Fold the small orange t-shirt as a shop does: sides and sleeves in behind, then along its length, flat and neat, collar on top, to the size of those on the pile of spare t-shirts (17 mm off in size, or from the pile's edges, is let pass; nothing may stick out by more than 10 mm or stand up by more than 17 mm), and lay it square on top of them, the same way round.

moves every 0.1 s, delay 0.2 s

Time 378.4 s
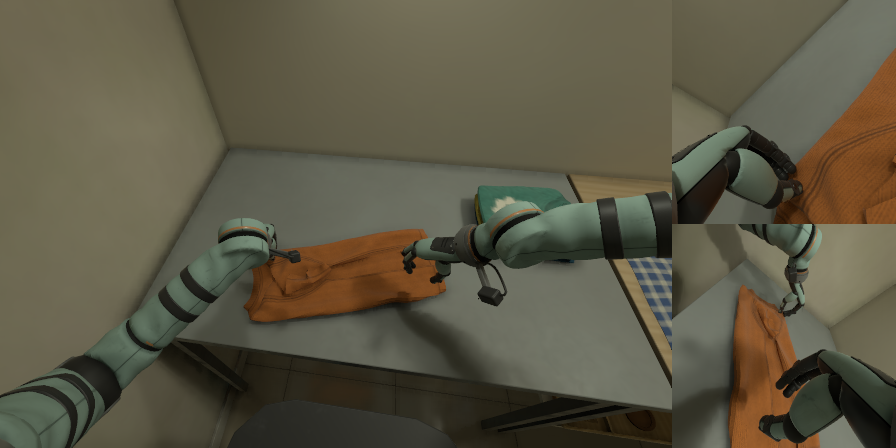C552 R540628321500600500416500554032t513517604i518562605m504562605e613541281 L462645344500600500512500401008t513471604i517450605m503450606e412616270 E508546

L500504499
L499505499
L499505499
L500503500
L500500499
Lm500499500
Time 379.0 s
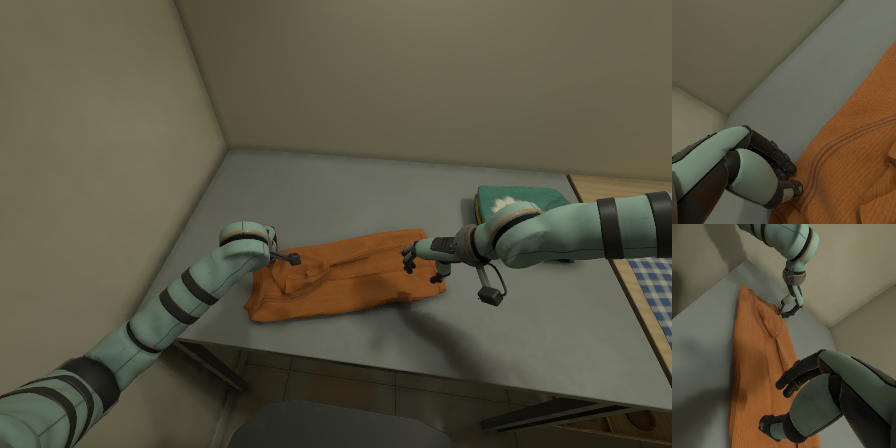C552 R540628321500600500416500554032t513517604i518562605m504562605e613541281 L462647344500600500512500401008t513471604i517450605m503451605e412616269 E508546

Li501499500
Lm500499500
hold
Lt499500500
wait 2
L500500501
L500500502500501500500
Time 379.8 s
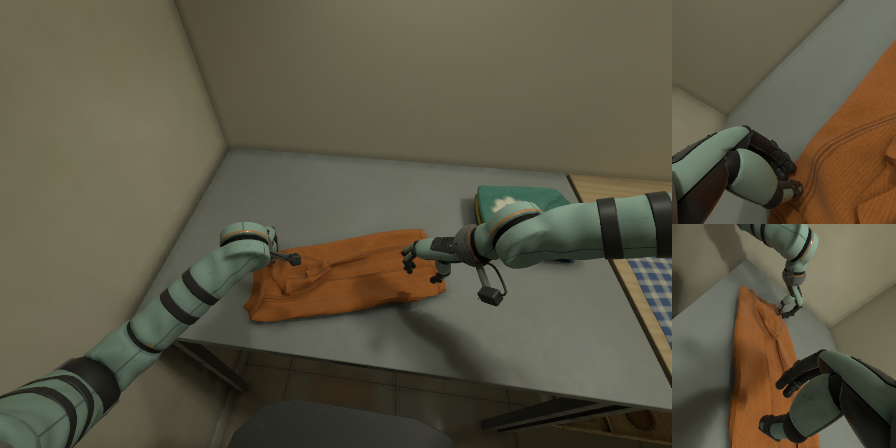C552 R540628321500600500416500554032t513517604i518562605m504562605e612541281 L462647344500600500512500401008t513471604i518450605m503450605e412616269 E508546

L499500505500503500500m500498501
L499500508500504500500i499500501
L499500510500505500500
L499500512500507500500
L499500514500508500500t501500500
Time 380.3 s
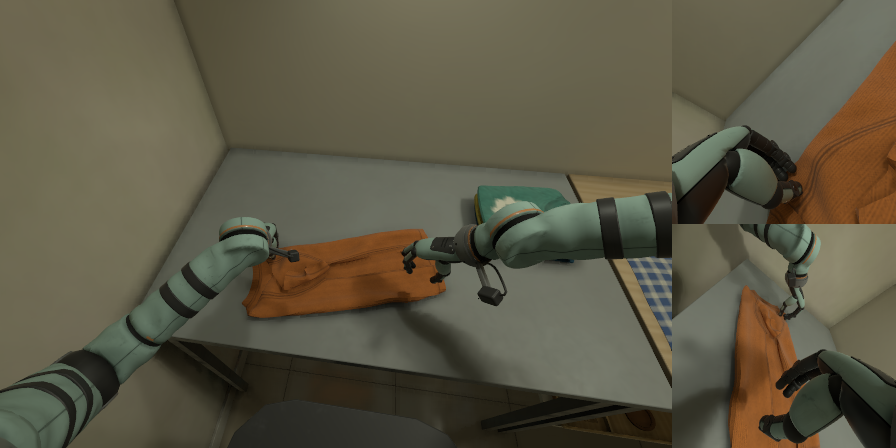C551 R540628321500600500416500554032t513517604i518562605m504562605e612541281 L462647348500600500506500400009t512472604i517450606m503450605e411614272 E508546

L499500515500508500500
L499500515500508500500
L500500514500508500500i501498500
L501500514500508500500
L501499514500508500500
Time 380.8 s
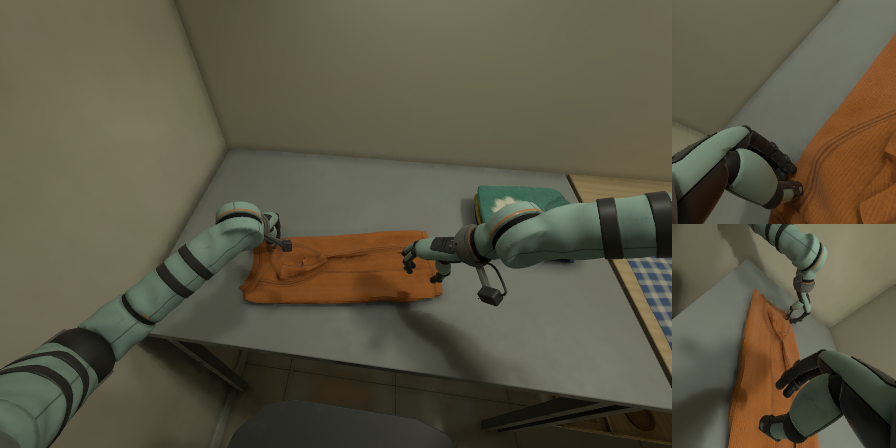C552 R540628321500600500416500554032t513517604i518562605m504562605e612541281 L462647356500600500491500400008t513472604i517451606m503450605e409610278 E508546

L501500514500508500500t500499500i500498500
L502500513500507499500
L502499513500507500500
L502500514501508500500i500499500
L502500514501508500500
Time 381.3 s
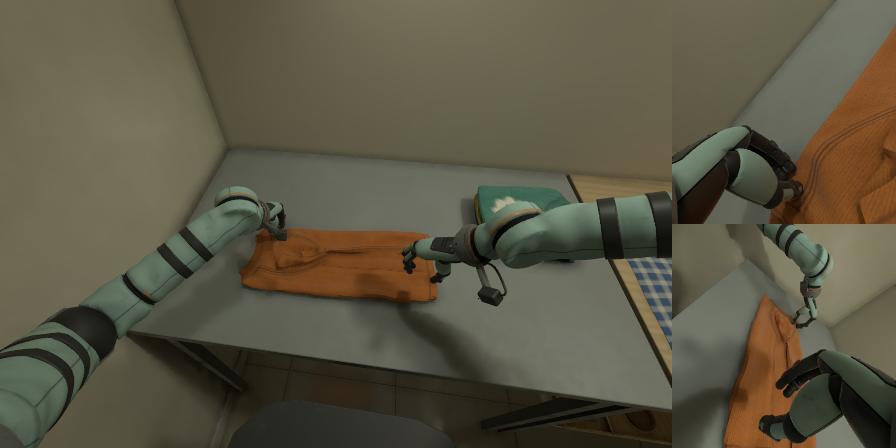C552 R540628321500600500416500554032t513517604i518562605m504562605e613541281 L463647364500600500477499403009t513471604i518449605m503450605e409605285 E508546

L502499512500507500500
L502500511500507500500
L501500509500506500500
L501499507500504500500
L501500504500502500500
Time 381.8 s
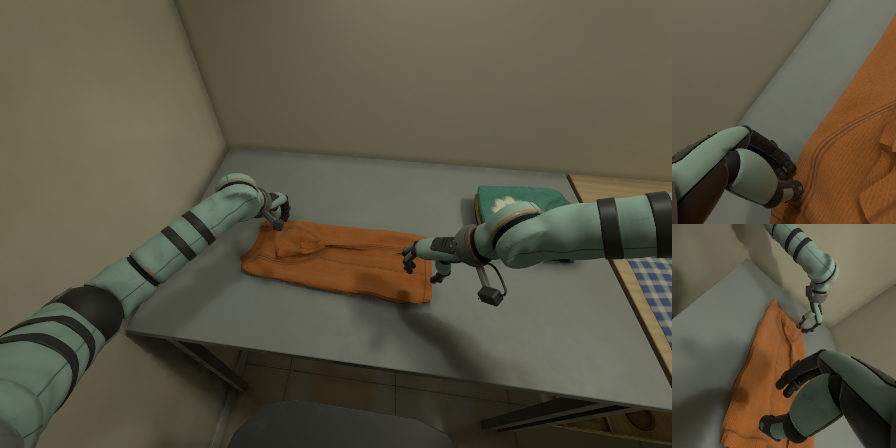C552 R540628321500600500416500554032t513517604i518562605m504562605e612541281 L464647370499600500464500407009t513471604i518449605m503450605e411602290 E508546

L500500502501502500500i500501500
hold
L500500499500500500500
hold
Lt499500500
R498499500t500499500m500501500
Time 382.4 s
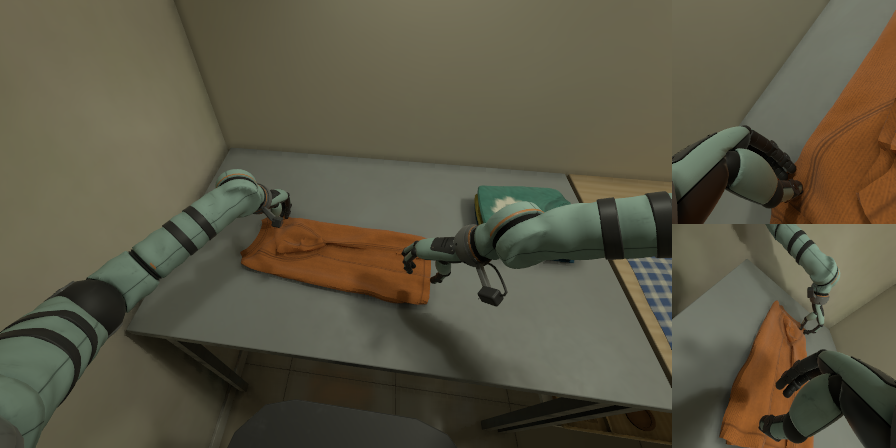C552 R540628321500600500416500554032t513517604i518562605m504562605e613541281 L464647372499600500462500408008t513471604i518450605m503450605e412601291 E508546

R494499502 L500499499500502500500
R490499504501499500500 L499498499500503500500
R485499507501497500500 L499497499500504499500m500499501
R480499510501497499500i500501500 L500496499500506499500t500501500m500499501
R476498512501497499500 L500495499500508500500
R474498513501496500500t500499500 L499495498500509500500
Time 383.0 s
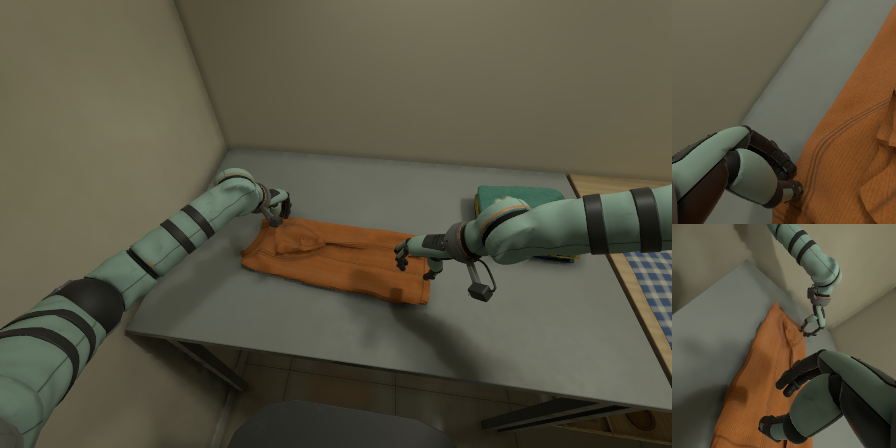C552 R535628324501600501414500551034t513516604i518562605m504563605e607542286 L464646372500600500457500410009t512471604i518450605m503449606e410600291 E508546

R474498513501496500500 L499495498500508499500m500501499
R474499513501497500500m500501500 L500495499500508499500
R474498514502497500500 L501496499500508500500t500499500
R474498513502496500500i500501500 L500497498500509500500
R475498513501496500500 L500498498500509500500
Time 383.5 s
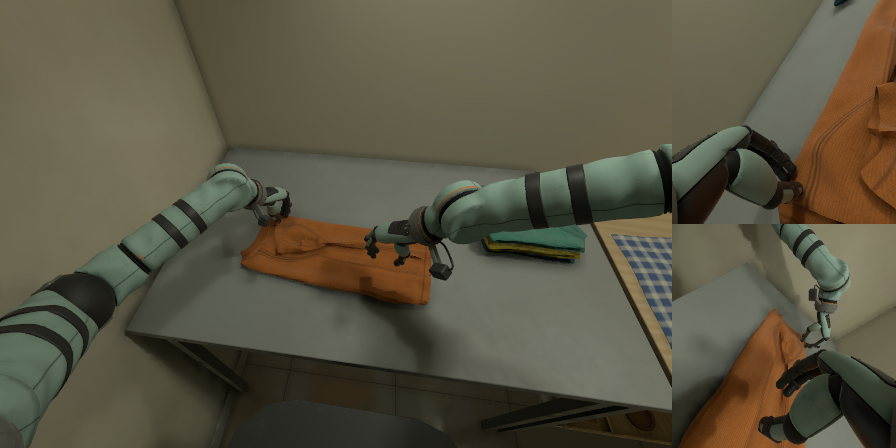C552 R520628332501600502411500546035t512516604i518563605m504563605e593542295 L464645372501600500443501418009t512472604i518450605m503450605e409597292 E508546

R475499513501497500500t500499500 L500498499500508500500
R474499513502497500500 L499498498500508500500
R474499513502496500500 L499498498500508500500
R475499513502496500500 L500498498500508500500
R474499514502496500500 L501498498500508500500
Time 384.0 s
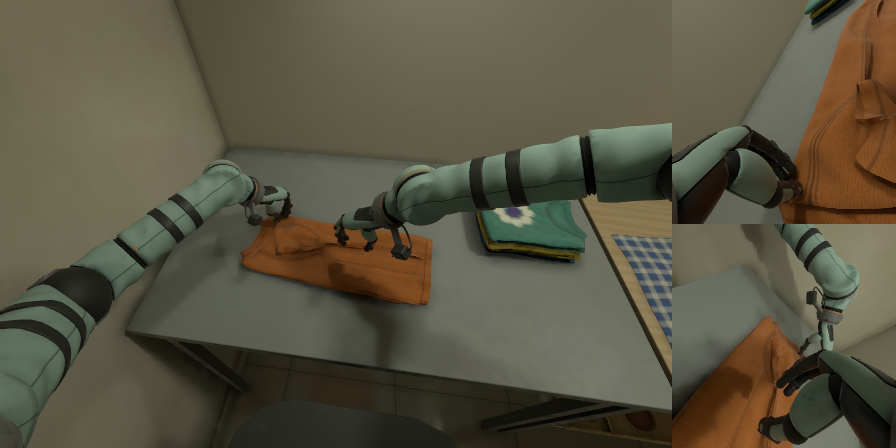C552 R506628340502600504408500539036t512515604i518564605m504564605e580546300 L464645371501600500431500428008t512471604i518450605m503450605e409596293 E508546

R473501515502495500500 L500498498500508500500
R472502516502495500500 L500498498500509500500
R471504517503495499500 L500498499500509500500
R473505515503495499500 L500498498500508500500
R476506513503495500500 L500498498500508500500
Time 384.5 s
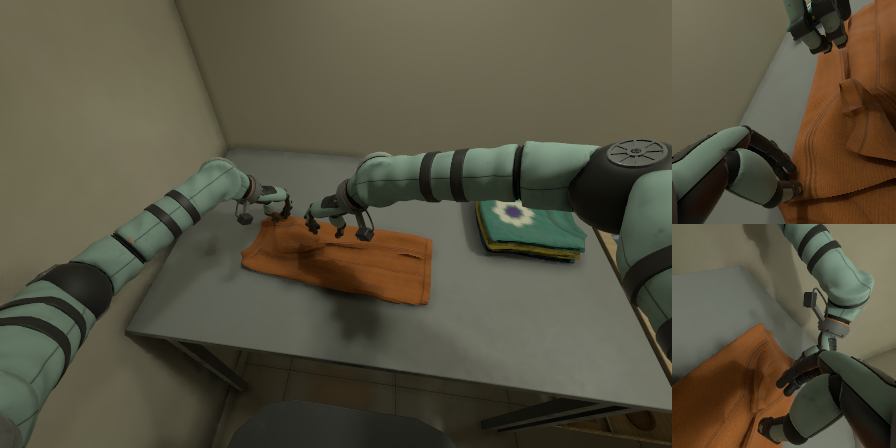C552 R491629349502600506405500530036t512515604i518564605m504564605e565557302 L464644371501600500420501440008t512471604i518450605m503450605e409595294 E508546

R481509509503496500500 L500499498500508500500
R487511505502497500500 L500500498500508500500
R491513502502498500500 L500502498500507500500
R495516500 L500504498500506501500
R498515499 L501503498500504501500
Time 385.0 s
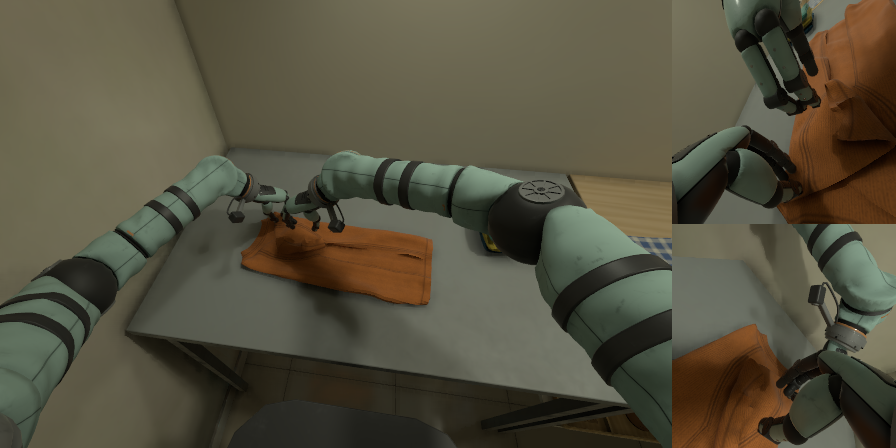C552 R479635355502600509403500522036t512515604i518564605m504564605e551568300 L463645370501600500412501453008t512471604i518450605m503450605e411594296 E508546

R499510498 L501502498500503500500
R500505498
R500502498500500500500
Lt500501500
hold
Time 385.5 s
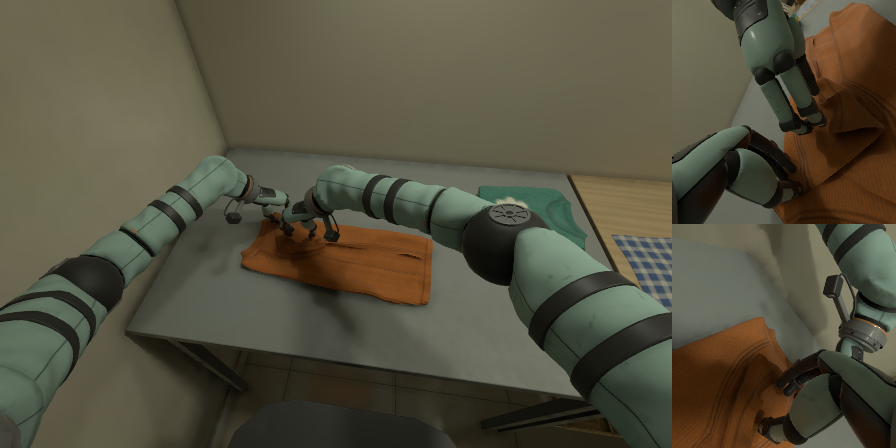C552 R478641355502599510402500522036t512515604i518564605m504564605e547572298 L463647370501600500409501459008t512471604i518450605m503450605e412595296 E508546

hold
R502501499
R502504498 Lt501500500
R501505497 Lm500499501
R502503497
R502501496 Li500499501
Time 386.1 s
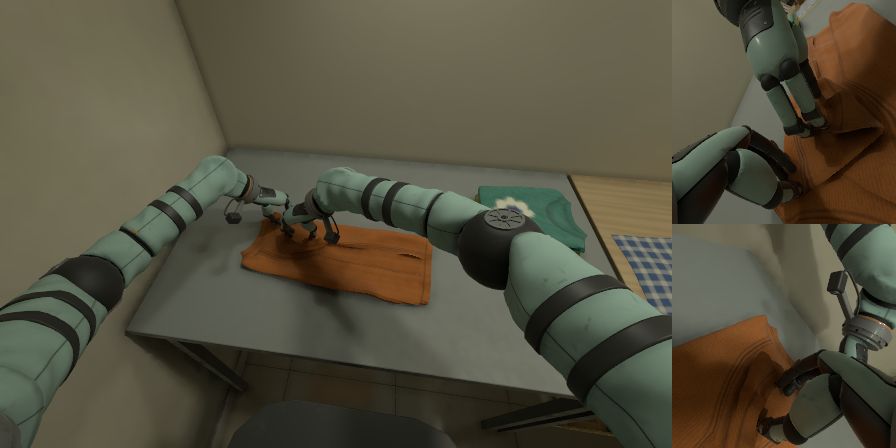C552 R478643355502599510402500522036t512515604i518564605m504564605e547574298 L463647370501600500409501459008t513471604i518450605m503450605e412595296 E508546

R502499495
R502498493e505495502
R503498491 Lt500501500
R503498488
R502498487 Li500499500
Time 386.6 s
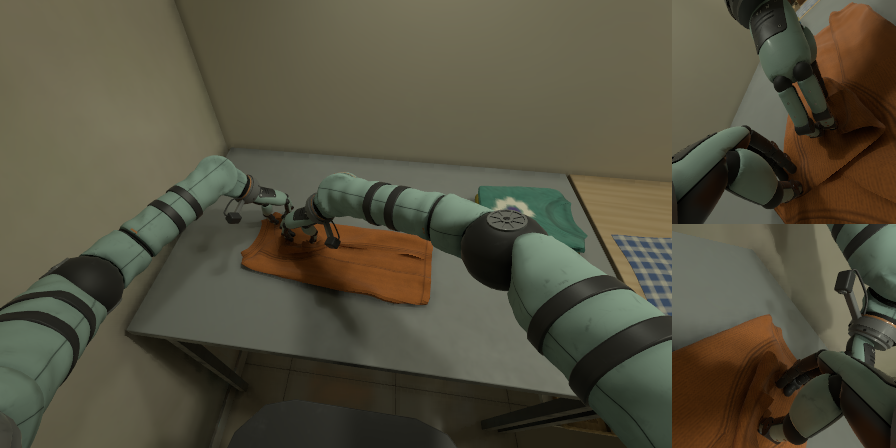C552 R479644353502599510402500522036t512515604i518564605m504564605e550572299 L463647370501600500409501459008t513471604i518450606m503450605e412595296 E508546

R502499486
R503499486
R502498486 Lt500500501i500499500
R502498488
R502499488
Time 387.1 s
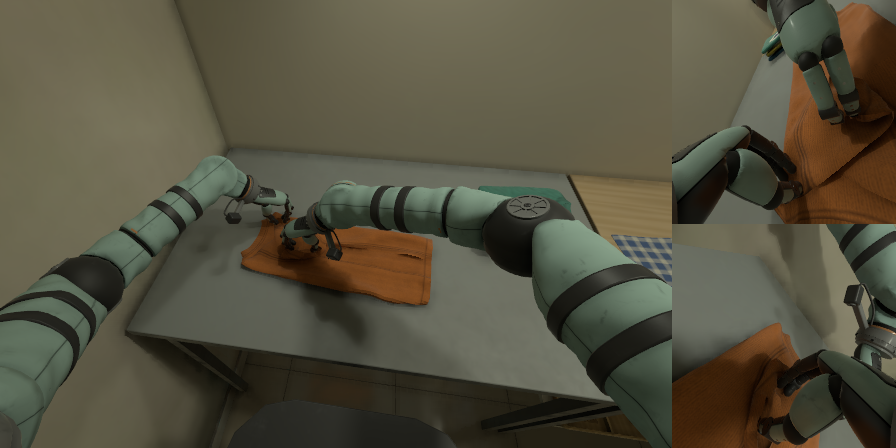C552 R479645347502599510402500522036t512515604i518564605m504564605e555568300 L463647370501600500409501459009t513472604i518450606m503450605e412595296 E508546

R502499488
R502499488
R502499487e501490502
R503499487
R503498488 Lt500501499
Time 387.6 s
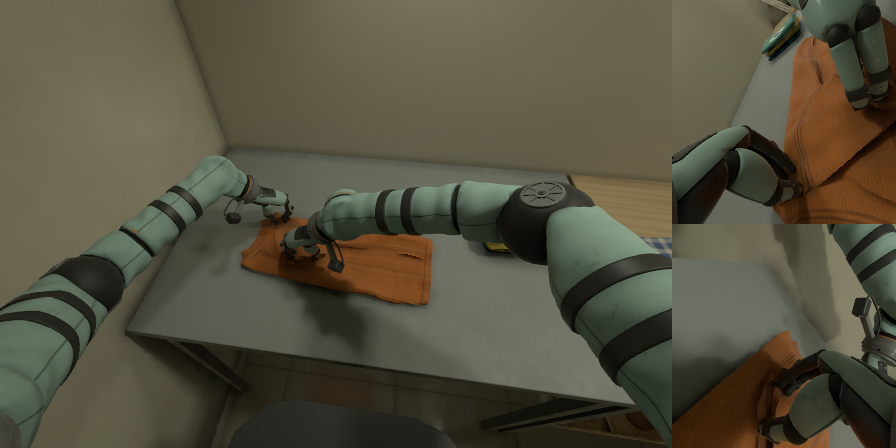C552 R480645341502599510402500522036t512515604i518564605m504564605e557563302 L463647370501600500409501459008t513471605i518450605m503450605e412595296 E508546

R502498488
R502499488 Lm500498500
R503499489 Li501499500
R503499490
R503496492500501500500
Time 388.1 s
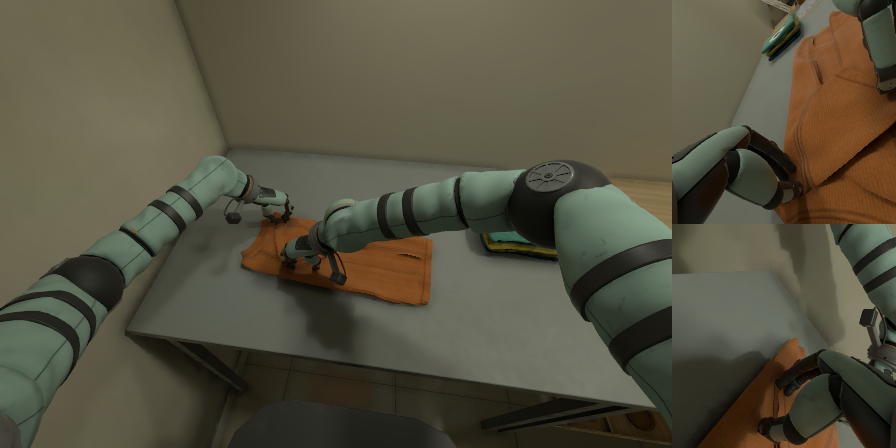C552 R481645335502599510402500522036t512515604i518564605m504564605e557558303 L463647370501600500409501459009t513472604i518450605m503450605e412595296 E508546

R503493493500502500500 Lt500497499i500503499m500501500
R503489493500502500500 Lt501491498i499507498m500503499
R504485494500502500500e504487501 Lt501486495i499510496m500505498
R506486495500503500500 Lt501486495i499509496
R510487495499503500500 Lt501492497i499505498
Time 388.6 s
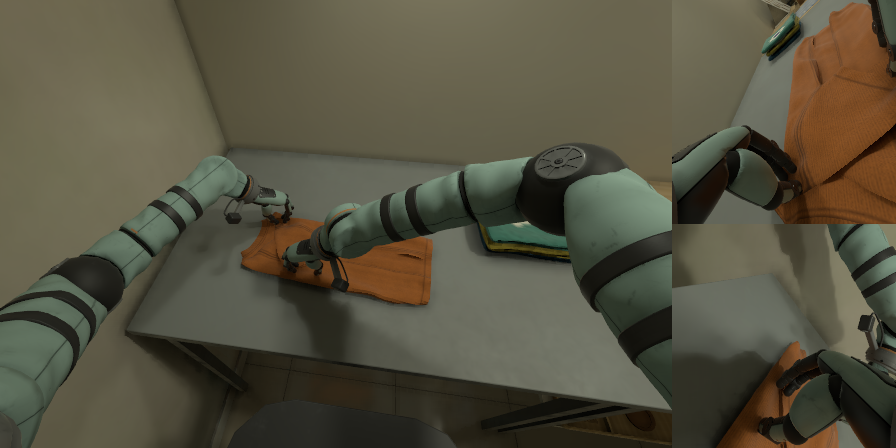C552 R482642332502599510403500525036t512515604i518564605m504564605e559552303 L463647370501600500409501459002t513467603i518453604m504451604e412595296 E508546

R515483494499504500500 Lt501498499i500502499
R520479493499505501500t500501500i500499500 Lt501500500i500502500m500499501
R527480491498506501500 Lt501502501i500501500
R532484491497507500500 Lt501503502i500499501m500498502
R534490491497506500500m500499500 Lt501503502
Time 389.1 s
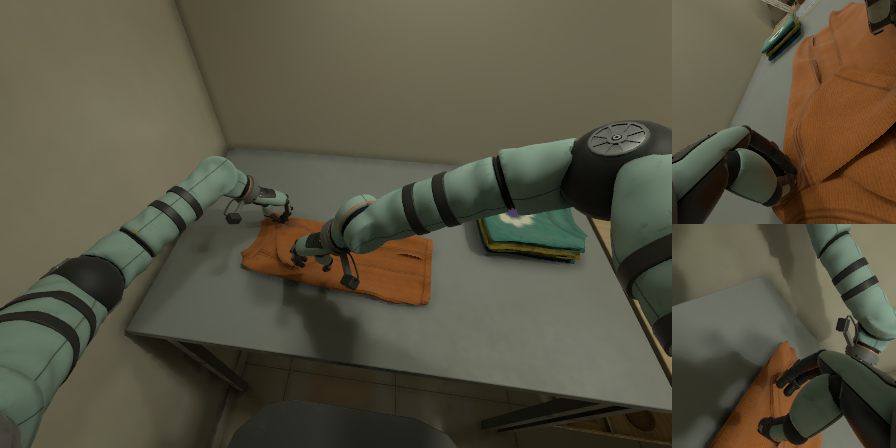C552 R490633330502600509405499532036t512515604i518563605m504564605e572547302 L463647370501600500409501459000t512463602i518455604m504454603e413595296 E508546

R535495491498504501500 Lt500503501
R536497491498504501500
R538498491498504501500 Lt500502501i500499501
R539498492498504501500 Lt500502501
R539498493498503500500 Lt500502501
